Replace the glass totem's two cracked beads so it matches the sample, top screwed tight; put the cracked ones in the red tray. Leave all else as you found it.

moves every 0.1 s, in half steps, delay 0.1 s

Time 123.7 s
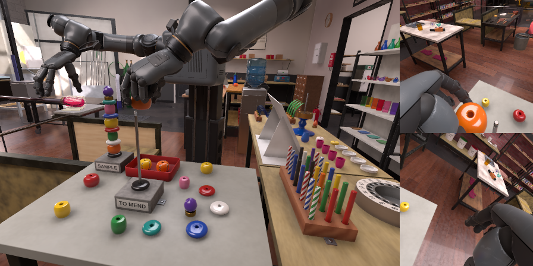C519 R386526432499600500457500410096t517487622i529606623m506607625r482607621e371476540 L470523377471587541572491569027t516484623i526425625m506455564r487458557e571455423

L486500520
L478502532
L472502538
L476508532
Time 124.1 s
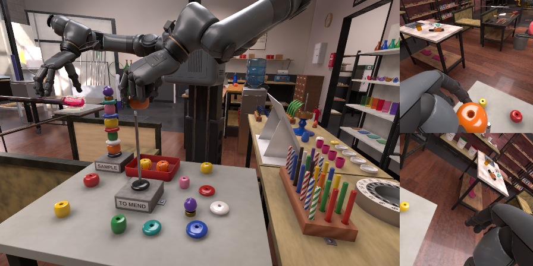C519 R386526432499600500457500410096t517487622i529606623m506607625r482607621e371476540 L467524381471587541572491569028t517485624i526425625m506455564r486457557e570454424

L484514521
L493516509
L501514502
L502512499
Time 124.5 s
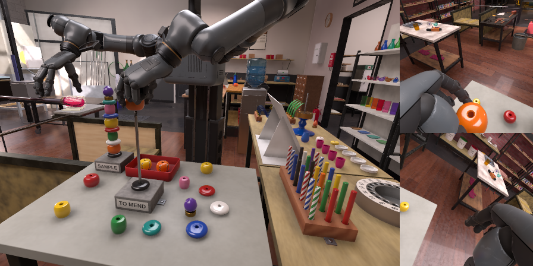C519 R386526432500600500457500410096t517487622i529606623m506607625r482607621e371476540 L463526386472587541572491569028t517485624i526425625m506455564r486457557e568454423

L500508500
hold
hold
hold
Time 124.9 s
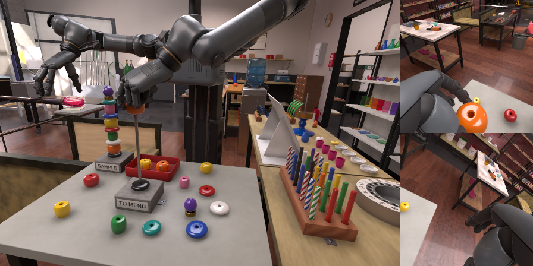C519 R386526432499600500457500410096t517487622i529606623m506607625r482607621e371476540 L463528386471587541572492569028t517485624i526425625m506455564r486457557e568455422

hold
L502512499
L503528501
L501552502
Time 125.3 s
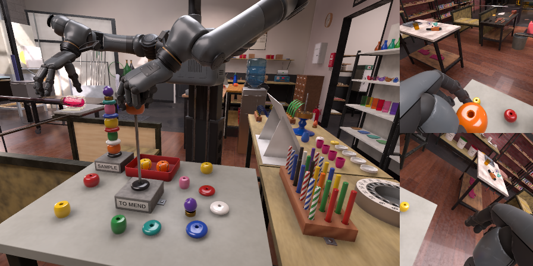C519 R386526432499600500457500410096t517487622i529606623m506607625r482607621e371476540 L463529386471587541572492569028t517485624i526425625m506455564r486457557e568455422

L500570500
L500582500
L500582500
L502582499
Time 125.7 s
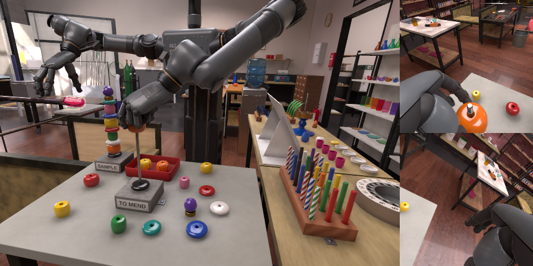C519 R386526432500600500457500410096t517487622i529606623m506607625r482607621e371476540 L463543386472587541572491569028t517485624i526425625m506455564r486457557e566463419

L501582502
L501582502
L500582500
L500582500
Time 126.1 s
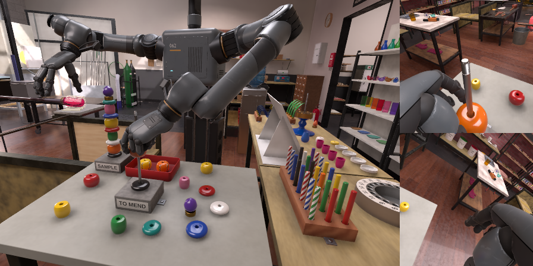C519 R386526432499600500457500410096t517487622i529606623m506607625r482607621e371476540 L463561386471587541572491569028t517485624i526425625m506455564r486457557e564475417

L501580502
L501562502
L501542502
L500526500
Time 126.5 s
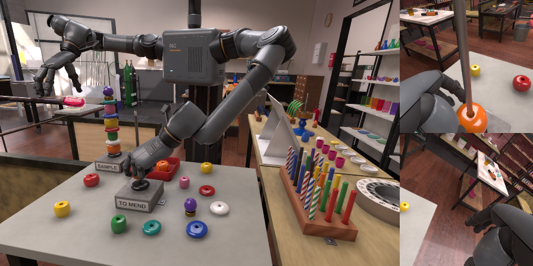C519 R386526432499600500457500410096t517487622i529606623m506607625r482607621e371476540 L463578386471586541572491569028t517485624i526425625m506455564r486457557e562488417

L500516500
hold
Lt502479496
hold
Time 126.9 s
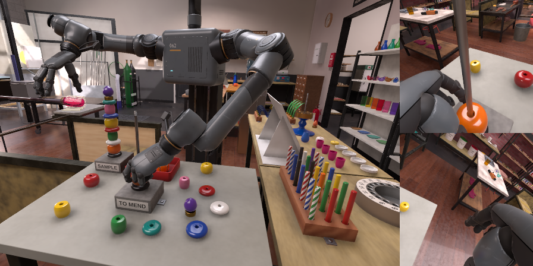C519 R386526432499600500457500410096t517487622i529606623m506607625r482607621e371476540 L463582386471587541572492569028t517485624i526425625m506455564r486457557e561492417

hold
Lt501489499i499510499
Lt501500500i500501500
Lt500501500i500499500
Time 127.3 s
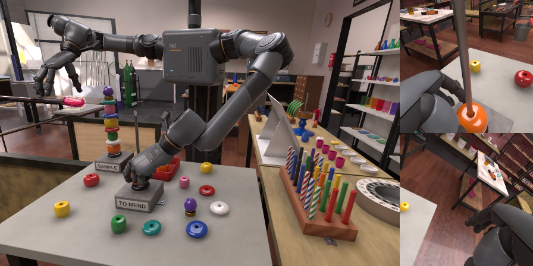C519 R386526432499600500457500410096t517487622i529606623m506607625r482607621e371476540 L463582386471587541572492569028t517485624i526425625m506455564r486457557e561492417

L502500499t500502500i500499500
L507494491t500502500i500498500
L519490478t500503500i500498500
L541484466500496500500t500507500i501492500m500501504r500501504
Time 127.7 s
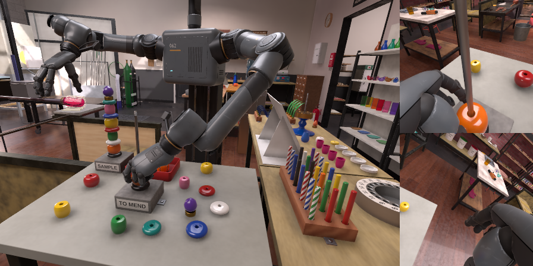C519 R386526432500600500457500410096t517487622i529606623m506607625r482607621e371476540 L463582386471587541572491569031t517487624i526423625m506455564r486457557e561491417

L564484461500492500500t500506500m500501507r500501505
L587488470498486501500t500504500m500501507r500501505
L601494486498480501500m500500506r500501505
L605496495501476502500m500500505r500501505
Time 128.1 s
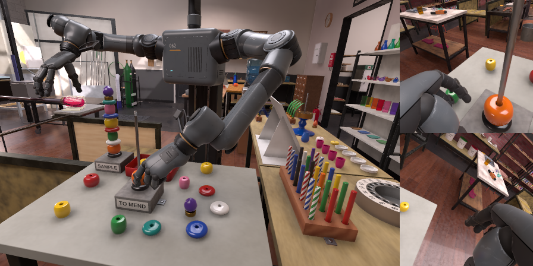C519 R386526432500600500457500410096t517487622i529606623m506607625r482607621e371476540 L473579378470587539569492572040t517493624i527416625m506457569r487458561e570489420

L606498497501476502500r500501504
L606504497500476500500
L606510497500476500500
L601522496498474501500
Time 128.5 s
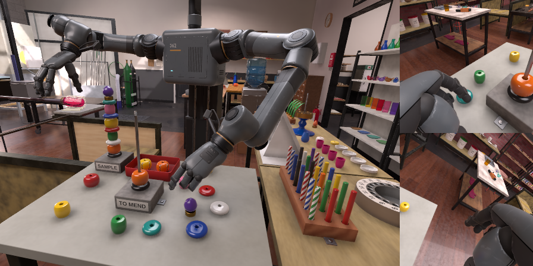C519 R386526432500600500457500410096t517487622i529606623m506607625r482607621e371476540 L499578376462587532553493584041t517494624i527415625m506457575r487460566e586486429

L597534498498474501500
L591544498500476500500
L578548498500478500500
L555540499498484501500
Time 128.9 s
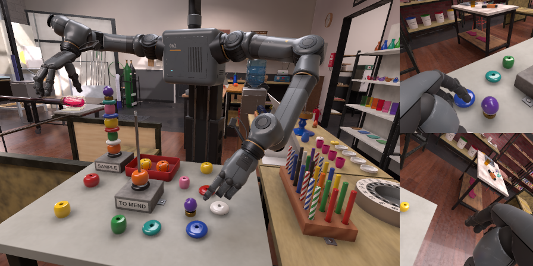C519 R386526432500600500457500410096t517487622i529606623m506607625r482607621e371476540 L520585375456587523537493593041t517494624i527415625m506457575r487460566e598490440

L532528501498490501500
L515514499500494500500
hold
hold
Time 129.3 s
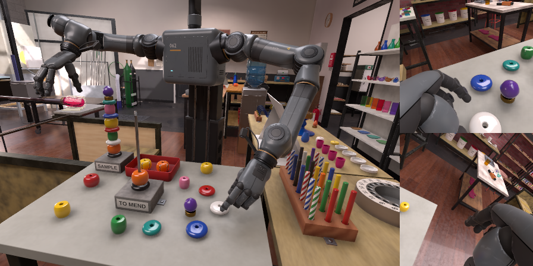C519 R386526432499600500457500410096t517487622i529606623m506607625r482607621e371476540 L528591374454587519528494596041t517494624i527415625m506457575r487460566e601496445

hold
hold
L501500502
L497506503
L493514505
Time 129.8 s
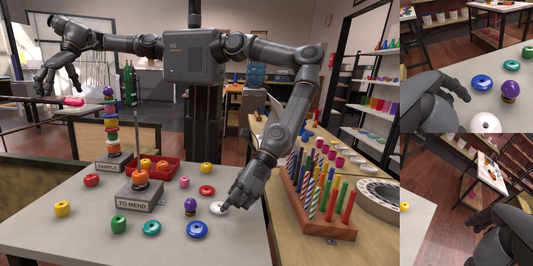C519 R386526432499600500457500410096t517487622i529606623m506607625r482607621e371476540 L528591374454587519528494596041t517494624i527415625m506457575r487460566e601496445

L488524507
L482532509
L482532509
L486524507
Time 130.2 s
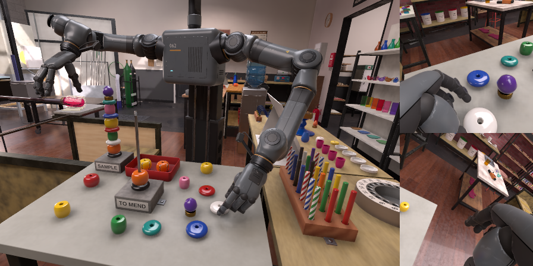C519 R386526432499600500457500410096t517487622i529606623m506607625r482607621e371476540 L526596376454587519528494596041t517494624i527415625m506457575r487460566e600501445

L489516506
hold
Li500501500
Lt500495500i500507500m500500499r500500499
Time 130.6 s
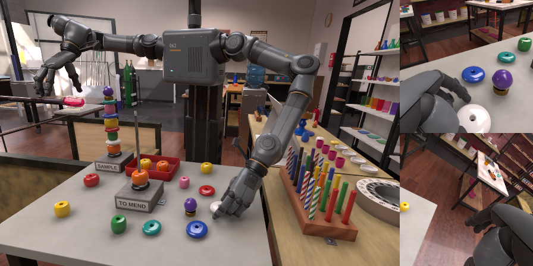C519 R386526432499600500457500410096t517487622i529606623m506607625r482607621e371476540 L524599377454587519528494596041t517493624i527414625m506457575r487460566e599504445

Lt500490500i499512500m500500497r500500497
Lt501482499i499518498
Lt500480498i498519497m500500497r500500497
Lt500479497i498518496m500500497r500500497
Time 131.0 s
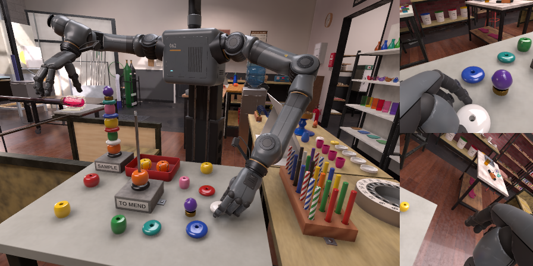C519 R386526432500600500457500410096t517487622i529606623m506607625r482607621e371476540 L524599377454587519528494596033t518489624i526422625m506457572r487460564e599504445

Lm500500497
Lt501479497i499519496m500500497r500500497
Lm500500497r500500497
Lt501480497m500500497
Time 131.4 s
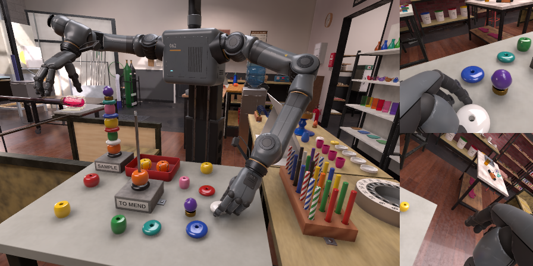C519 R386526432500600500457500410096t517487622i529606623m506607625r482607621e371476540 L524599377454587519528494596031t517487624i526423625m506457568r487460560e599504445

Lm500500497r500499498
hold
hold
L502498499m500499498r500499499
L502484499
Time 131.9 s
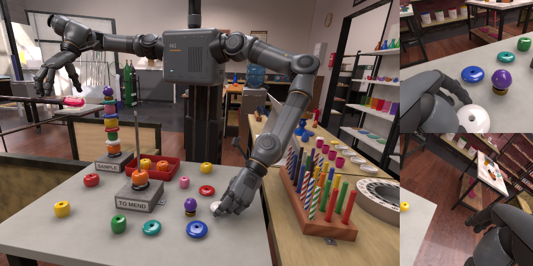C519 R386526432500600500457500410096t517487622i529606623m506607625r482607621e371476540 L524599377454587519528494596031t517487624i526423625m506457565r487459558e599504445

L497460499
L493430498498502501500
L478414499500506500500t505480497r500499499
L458412501500512500500
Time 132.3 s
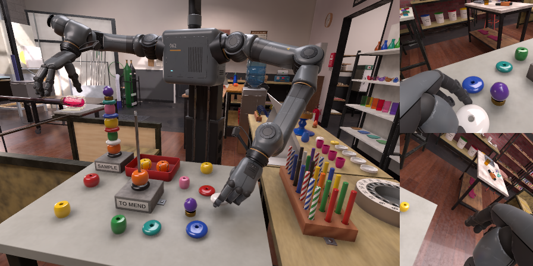C519 R386526432499600500457500410096t517487622i529606623m506607625r482607621e371476540 L523591376454587519528494596031t515487624i526423625m506456563r487458557e600496444

L442416498500516500500
L435422497500518500500
L435422497500520500500e466438466
L431420498501520502500e465446470
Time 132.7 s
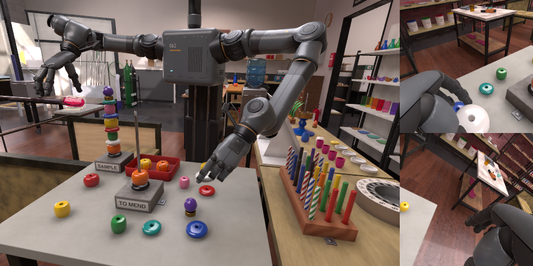C519 R386526432499600500457500410096t517487622i529606623m506607625r482607621e371476540 L510571377457587524540495591031t516487624i526423625m506456563r486457556e596480437

L431420498502520499500e461450470
L429420499502520499500e462452473
L428420497500520500500e464456477
L428420497500520500500e462462478
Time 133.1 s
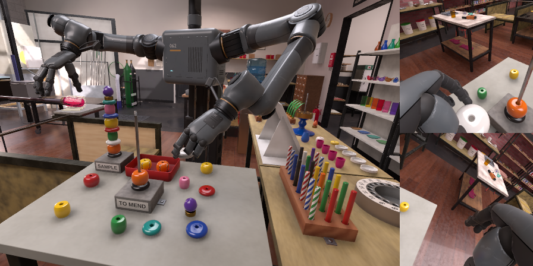C519 R386526432499600500457500410096t517487622i529606623m506607625r482607621e371476540 L495554377461587531553494585031t516487624i526423625m506456563r486457556e588469431

L429420499500520500500e460466479
L429422499500520500500e458468479
L432424500501518502500e457470482
L434426499501518502500e458474484
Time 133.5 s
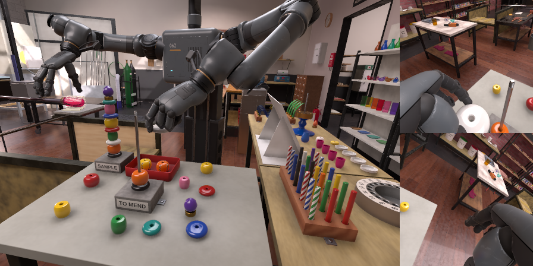C519 R386526432499600500457500410096t517487622i529606623m506607625r482607621e371476540 L480538377466587536565494576031t516487624i526423625m506456563r486457556e580461426

L444440499500516500500
L461458499500510500500
L481476501
Lt505480497
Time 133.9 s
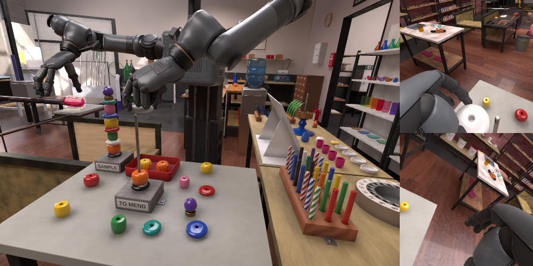C519 R386526432500600500457500410096t517487622i529606623m506607625r482607621e371476540 L470526377470587540572494569031t516487624i526423625m506456563r486457556e571456423

hold
hold
hold
L493500509
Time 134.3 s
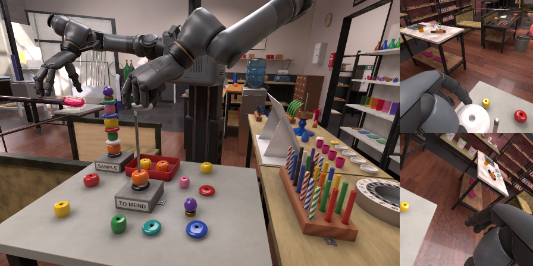C519 R386526432499600500457500410096t517487622i529606623m506607625r482607621e371476540 L470526377469587540572494569031t518487624i526423625m506456563r486457556e571456423

L484500519
L475498531
L472500538
L478508532500502500500
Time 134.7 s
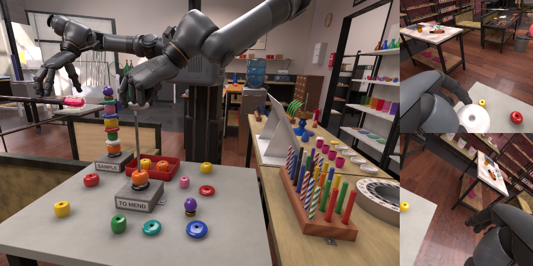C519 R386526432499600500457500410096t517487622i529606623m506607625r482607621e371476540 L467526381469587540572494569031t518487624i526423625m506456563r486457556e570455423

L486514520
L495516508
L499514503
L500512500
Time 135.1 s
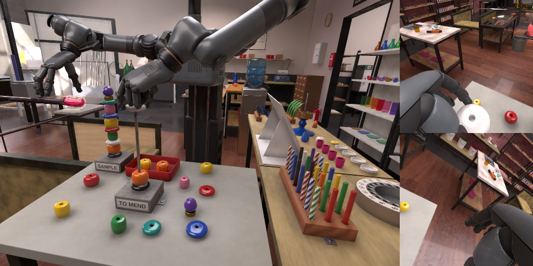C519 R386526432500600500457500410096t517487622i529606623m506607625r482607621e371476540 L463529386470587540572494569031t518487624i526423625m506456563r486457556e569455423

L500508500
L500504500
hold
hold
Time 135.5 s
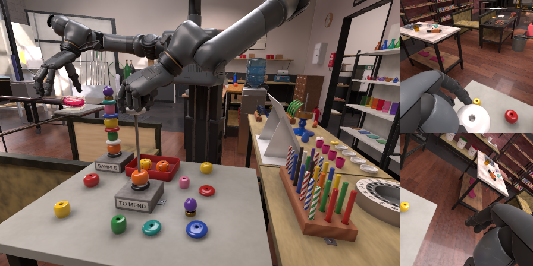C519 R386526432500600500457500410096t517487622i529606623m506607625r482607621e371476540 L463530386470587540572494569031t518487624i526423625m506456563r486457556e569456422

hold
L501512502
L501528502
L500552500
L500570500
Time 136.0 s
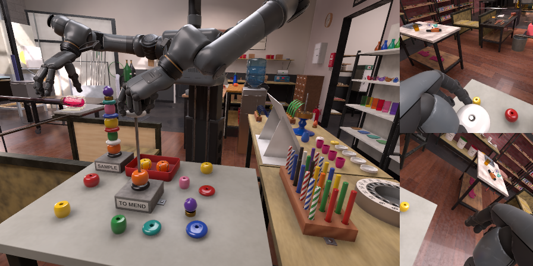C519 R386526432499600500457500410096t517487622i529606623m506607625r482607621e371476540 L463532386470587540572494569031t518487624i526423625m506456563r486457556e568457422

L502580499t502480497
L500582500
L500584500
L500582500
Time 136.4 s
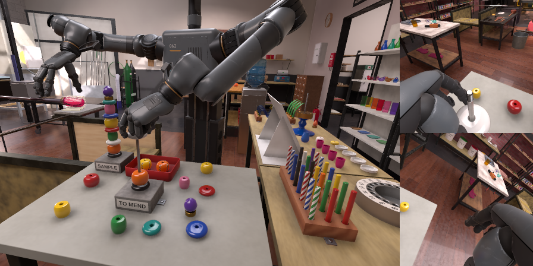C519 R386526432499600500457500410096t517487622i529606623m506607625r482607621e371476540 L463550386470586540573493569031t517487624i526423625m506456563r486457556e566467419

L501582502
L501578502
L501562502
L500542500
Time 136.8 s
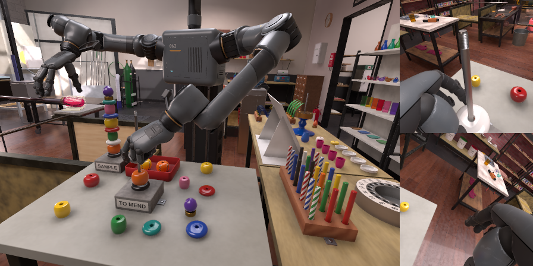C519 R386526432499600500457500410096t517487622i529606623m506607625r482607621e371476540 L463568386470586540573493569031t517487624i526423625m506456563r486457556e564481417

L502526499
L501516502
hold
L500502500
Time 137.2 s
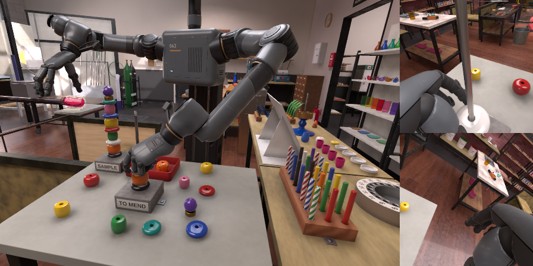C519 R386526432499600500457500410096t517487622i529606623m506607625r482607621e371476540 L463575386469586540572494569031t517487624i526423625m506456563r486457556e563486417

hold
hold
Lt503485498i499514497
L500500500t501495500i500505500
L500498500t500501500i500499500
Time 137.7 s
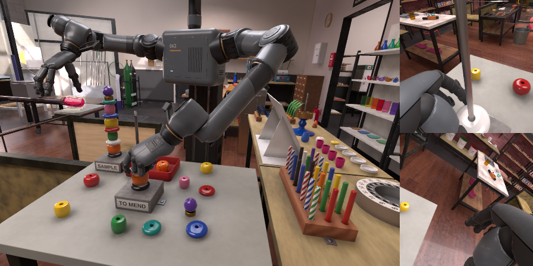C519 R386526432499600500457500410096t517487622i529606623m506607625r482607621e371476540 L463575386469586540572494569031t518487624i526423625m506456563r486457556e563486417

L502498499i500499500
L508494488t500502500i500498500
L516490475t500502500i500498500
L523494449500494500500t500505500i501494500m500500502r500501502
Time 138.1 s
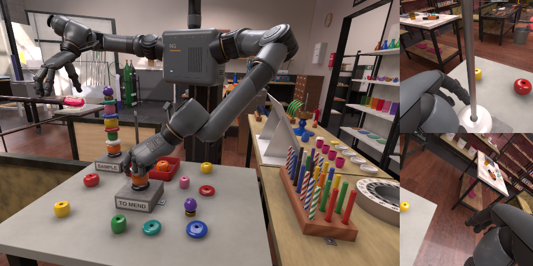C519 R386526432500600500457500410096t517487622i529606623m506607625r482607621e371476540 L464574384469586540572494569035t517489624i526421625m506456563r486457556e564486417

L524506427499486498500m500500506r500501505
L508526414499476498500r500501505
L493544413501470497500t499501500m500500506r500501505
L484550416502468499500m500500505r500501505
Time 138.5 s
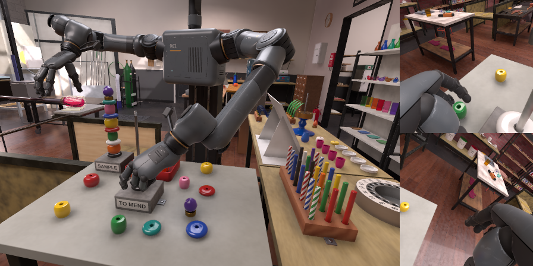C519 R386526432499600500457500410096t517487622i529606623m506607625r482607621e371476540 L467577368465587536563493577042t517494624i527415625m506456569r487458561e561489417

L482546423500468500500t500499500m500501505r500501504
L487536443499476498500r500501503
L492522462499484498500m500500502r500501502
L498510484
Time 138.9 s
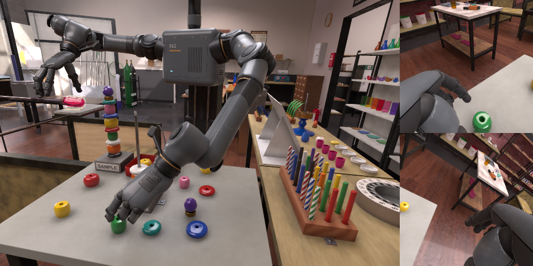C519 R386526432499600500457500410096t517487622i529606623m506607625r482607621e371476540 L464586353460586530547491588041t517493624i527415625m506457574r487460566e549498416

L499502496498496501500
hold
hold
L495512504i500503500
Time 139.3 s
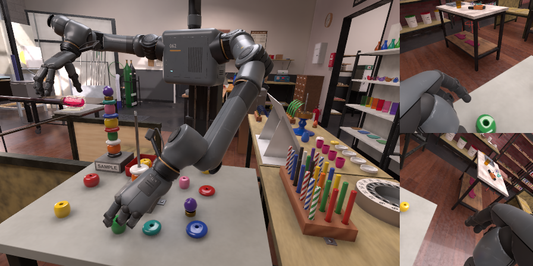C519 R386526432499600500457500410096t517487622i529606623m506607625r482607621e371476540 L463587352459586528544492589041t517493624i527415625m506456575r487460567e547500417

L488526507t500494500i500505500
L481536511t500491500
L479540512i500505500
L483536513t500498500i500504500
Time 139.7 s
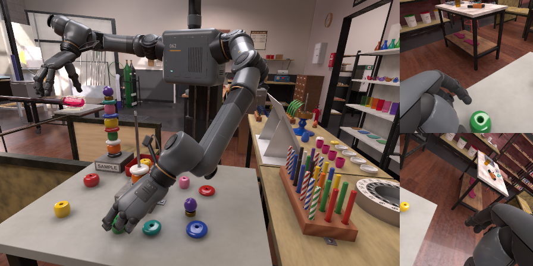C519 R386526432499600500457500410096t517487622i529606623m506607625r482607621e371476540 L461591353459586529544492589034t517489624i527419625m506456575r487460567e544504418

L488526509t500499500
L495514504t500503500i500501500
Lt500496499i499506499m500500499r500500499
L500500500t500499500i500501500m500500501r500499500
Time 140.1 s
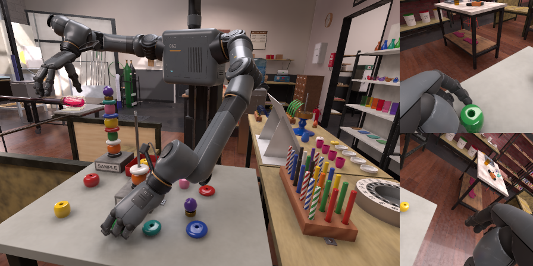C519 R386526432500600500457500410096t517487622i529606623m506607625r482607621e371476540 L458597355459586528544492589030t517486624i526423625m506456575r487460567e540509420

Lt500494500i500505500m500500499
Lt499500500i500498500m500500501r500500501
Lt500501500i500498500
Lt500502500
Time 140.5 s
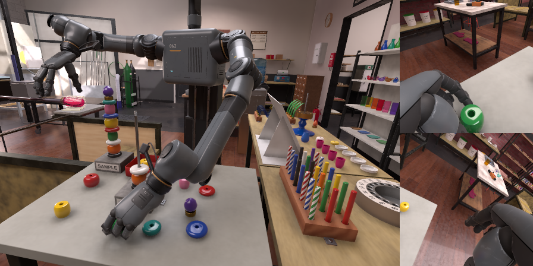C519 R386526432500600500457500410096t517487622i529606623m506607625r482607621e371476540 L458597355459587528544492589025t517482624i526426625m506456575r487460567e540509420

hold
L499500498
hold
hold
hold
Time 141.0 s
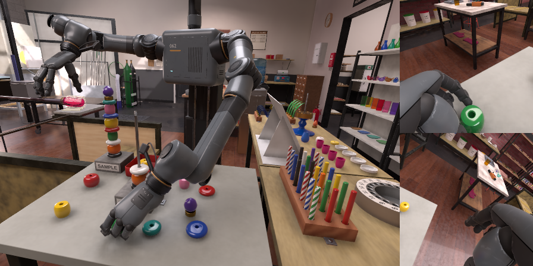C519 R386526432499600500457500410096t517487622i529606623m506607625r482607621e371476540 L458597355459587528544492589028t517484624i526424625m506456575r487460567e540509420

Lt500494500i500504500
hold
Li500504500
Lt500495500i500504500
Lt500501500i500504500
